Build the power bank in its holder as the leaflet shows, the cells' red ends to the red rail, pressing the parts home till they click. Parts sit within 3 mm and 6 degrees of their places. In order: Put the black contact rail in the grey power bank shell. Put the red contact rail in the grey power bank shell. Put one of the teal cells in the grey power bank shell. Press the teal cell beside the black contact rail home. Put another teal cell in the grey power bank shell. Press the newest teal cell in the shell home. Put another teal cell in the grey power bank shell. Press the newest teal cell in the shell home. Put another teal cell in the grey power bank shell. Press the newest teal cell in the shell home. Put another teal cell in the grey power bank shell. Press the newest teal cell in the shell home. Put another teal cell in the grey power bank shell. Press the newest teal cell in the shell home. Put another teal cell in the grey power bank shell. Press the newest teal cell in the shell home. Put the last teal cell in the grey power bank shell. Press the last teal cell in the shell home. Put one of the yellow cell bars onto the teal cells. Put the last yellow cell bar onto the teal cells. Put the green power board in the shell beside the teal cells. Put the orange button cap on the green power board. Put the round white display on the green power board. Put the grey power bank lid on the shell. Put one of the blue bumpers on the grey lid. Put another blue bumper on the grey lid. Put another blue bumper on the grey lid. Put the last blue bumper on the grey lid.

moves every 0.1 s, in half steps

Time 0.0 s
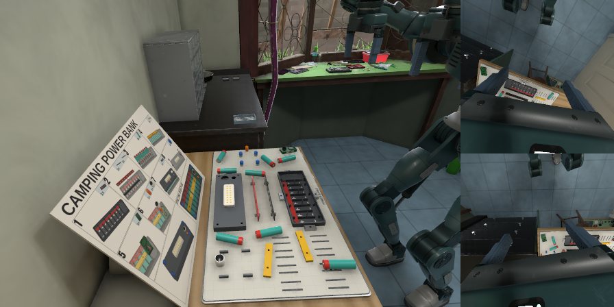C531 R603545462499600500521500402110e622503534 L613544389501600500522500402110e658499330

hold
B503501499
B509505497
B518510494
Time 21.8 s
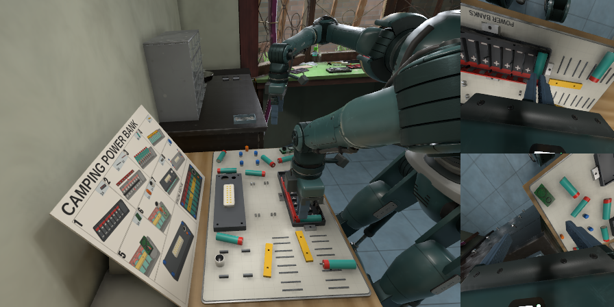C531 R539592465500600501466501406110e591528518 L539617363501600499501499400006e548520301

L500516500
L500526500
L500522500
L500522500502500499500
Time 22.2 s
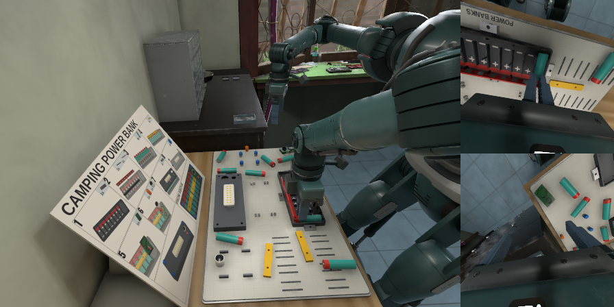C531 R539592465500600501466500406110e591528518 L539618363501600499501499400006e547521302

R497502500
hold
L502516499
L502496499
L502474499
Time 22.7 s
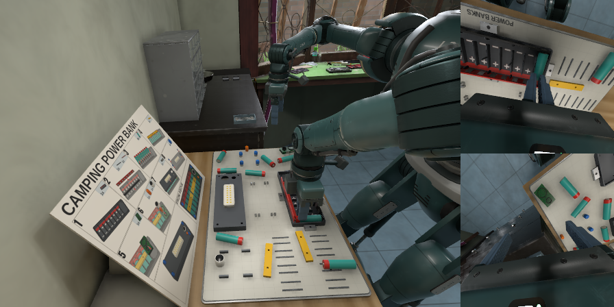C531 R539592465500600501466501406110e591529518 L540618363502600499501499400006e547521301

L502472493
L505486481500500500523
L510498456500502500500e519488464
L517500429500504500500e537502428
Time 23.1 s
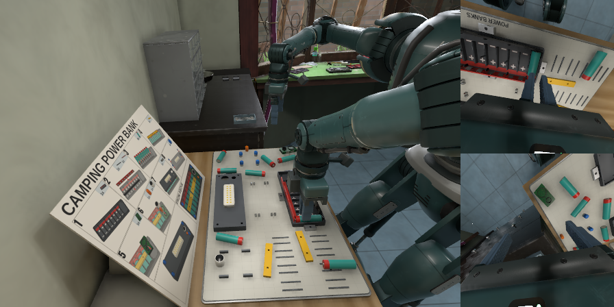C531 R539592465500600501466501406110e591528518 L540614360502600499501499400012e550518296

L522500404500506500500e559524398
L525500394500506500500e577538385
L522500404500504500500e581540400
L517502426500504500500e570528427
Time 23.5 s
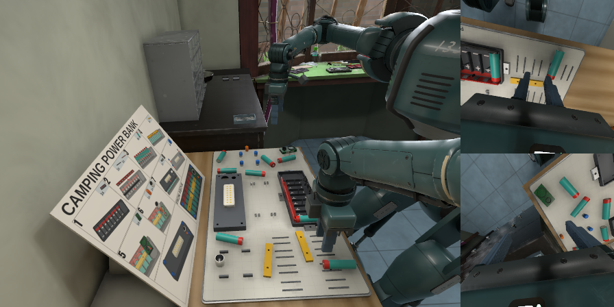C531 R539592464500600501466500406110e591528518 L546614338502600500497500400029e566525274

L510508456e541518464
L505510481
L501508494
hold
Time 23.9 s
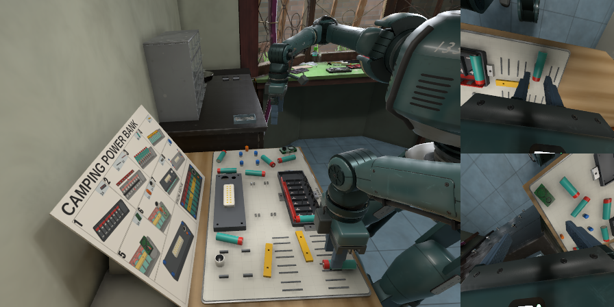C531 R539592465500600501466501406110e591529518 L547615332502600500495500400029e571527268

hold
hold
L500514500
L500526500498500501500e494520502
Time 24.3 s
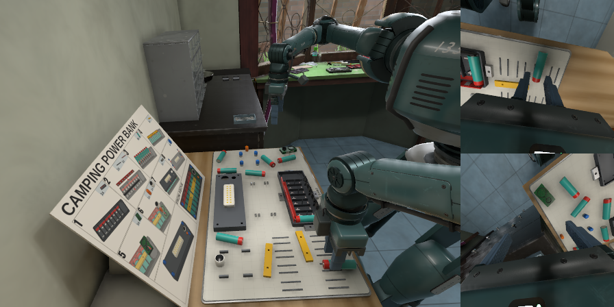C531 R539592465500600501466501406110e591529518 L547616332501600500496500400029e571528269

L502526499e497524500
L500516500e498520501
L500508500e500510500
Le502506499
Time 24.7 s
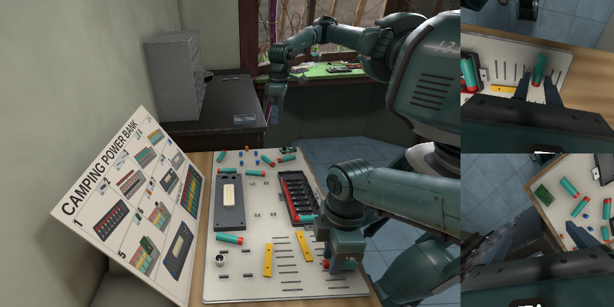C531 R539592465500600501466501406110e591528518 L547620332501600499496499400029e570532269

hold
hold
hold
L500500500500500500471
hold
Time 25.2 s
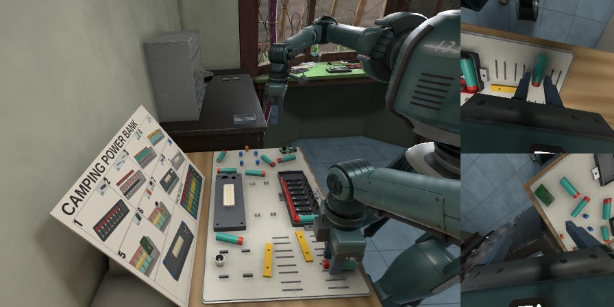C531 R539592465500600501466501406110e591528518 L547620332501600499495499400023e571532269

hold
hold
hold
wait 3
L500482500
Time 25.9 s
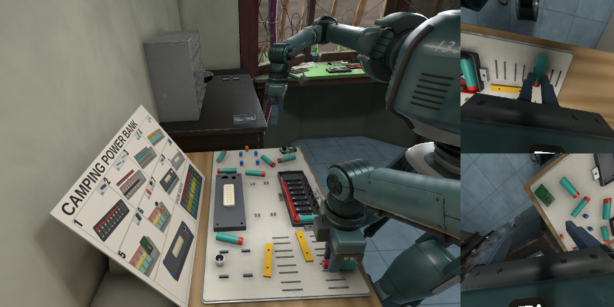C531 R539592464500600501466501406110e591528518 L547620332501600499496499400017e571532269

L500464503
L499460514497498500500
L494468533492498499500
L486480565484498500500
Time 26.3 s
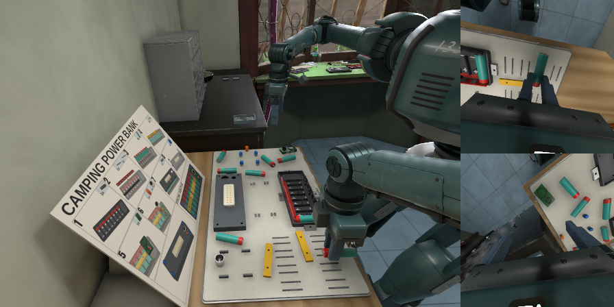C531 R539592464500600501466501406110e591528518 L547613335501600497496497400017e568529271

L481490593480496501500e399486611
L479498610477496501500e398492640
L479498613477496501500e415500649
L481500600480496501500e441504636
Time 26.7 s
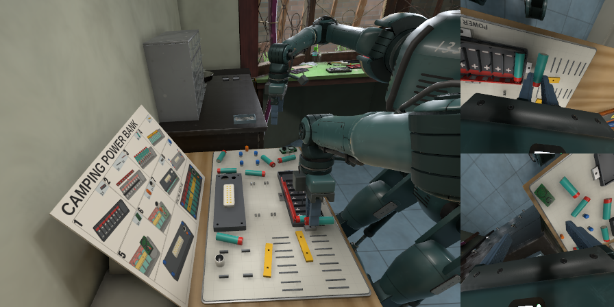C531 R539592465500600501466501406110e591529518 L542612357501598480499480402017e547528299

L485500580486498501500e465504612
L491506549491500502500e482510566
L495512522496500501500
L498510507
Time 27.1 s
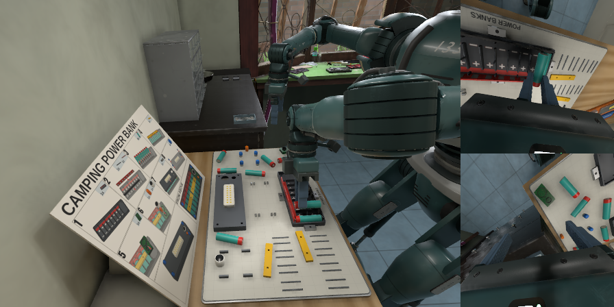C531 R539592465500600501466501406110e591528518 L540613369501596472501472404017e542529315

hold
hold
L502508499
L500518500
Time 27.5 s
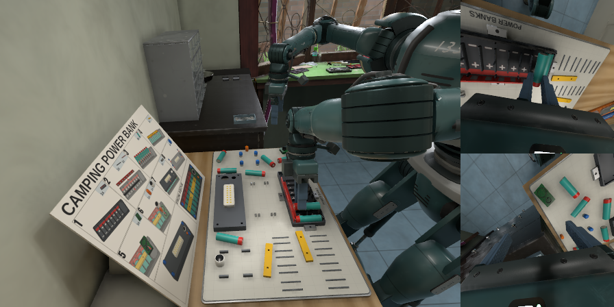C531 R539592464500600501466501406110e591528518 L540615369501596472500472404017e542530315

L500524500
L500524500500500500510
L500516500500500500505
hold
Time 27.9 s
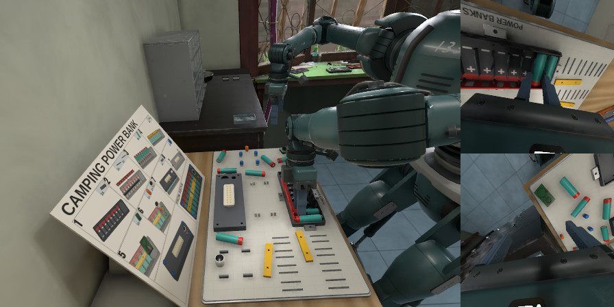C531 R539592465500600501466501406110e591528518 L540619369501596472500472404022e542533316

hold
L500498500503500500500
L500494500516500500500
L500488500528500500492
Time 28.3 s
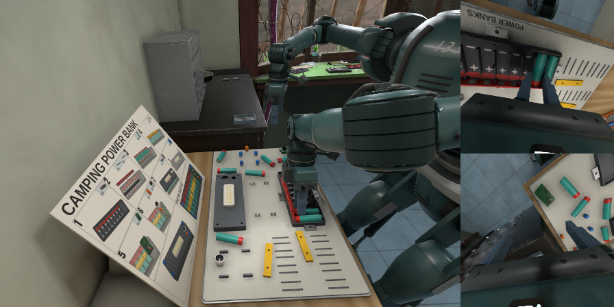C531 R539592465500600501466501406110e591528518 L540618369501598479500479402018e542533314

L499488498536500499500
L500492500536500499494
L500496500523500499500
L500502500
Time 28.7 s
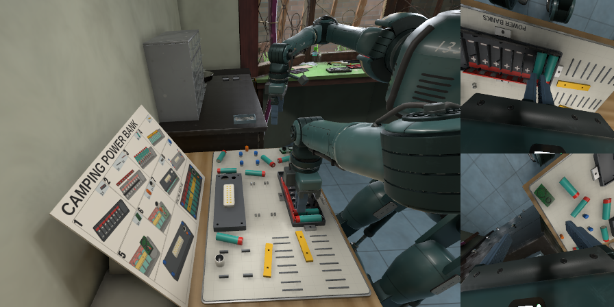C531 R539592464500600501466501406110e591528518 L540616369501600499500499400006e547534300

L500516500
L500528500
L500522500
hold
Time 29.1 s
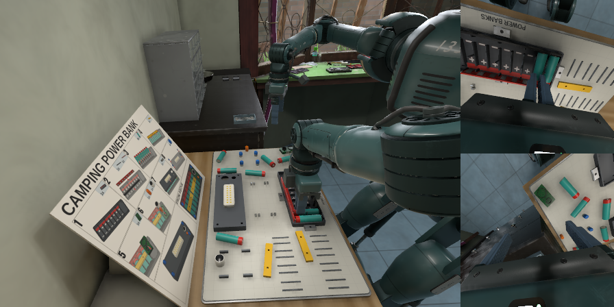C531 R539592464500600501466501406110e591528518 L540618369501600499500499400005e547535300

R497502500
hold
L501518502
L501496502
L500476500502498499500
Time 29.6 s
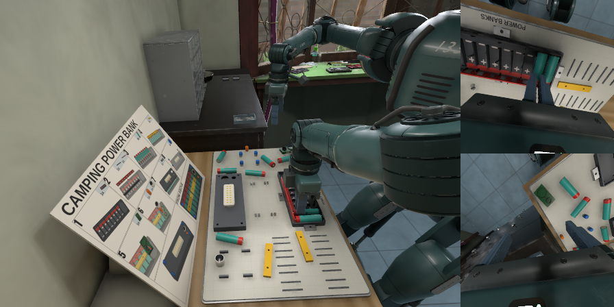C531 R539592464500600501466501406110e591529518 L540618369501600499500499400006e547534300

L496474498500492500500
L491486495500480500523
L478498489500456500500e504496492
L466500484500432500500e504498492
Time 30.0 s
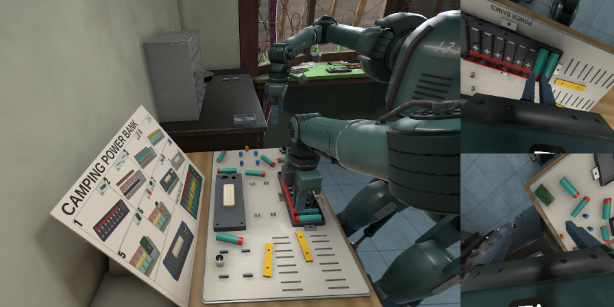C531 R539592464500600501466501406110e591529518 L537614368501600499518499402015e547533298

L456500481500416500500e505502488
L451500478501406502500e505504488
L448500478501404502500e505506488
L448498478501402502500e504504492
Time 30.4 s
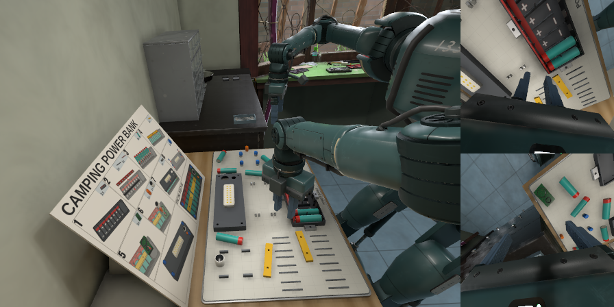C531 R539592464500600501466500406110e591528518 L527614363500600500575500434029e549533296

L451502478502400499500e503502495
L451500478500400500500e502502496
L450500476500402500500e500504500
L450500476500402500500
